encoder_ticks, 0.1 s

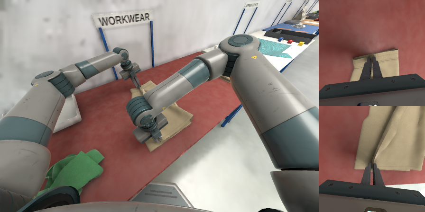R joints 101 -1 -104 127 -91 86 -94, 370 34 31, 15 -18 -97, 64 -73 23, 9. L joints 82 34 -80 71 86 -77 77, 783 224 29, 18 -21 -96, 63 -72 28, 7. Torso joints 597. Base. Head 5 47. Camera 135 8 522, 68 6 -73, 8 -100 0
3195,2036,868,3492,1016,3026,977,9,2984,2431,1135,2853,3022,1169,2924,7,597,0,0,2048,2103,2582

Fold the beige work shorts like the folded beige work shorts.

3171,2096,891,3505,1013,2983,935,5,3014,2367,1103,2767,3021,1083,2909,8,597,0,0,2048,2103,2582
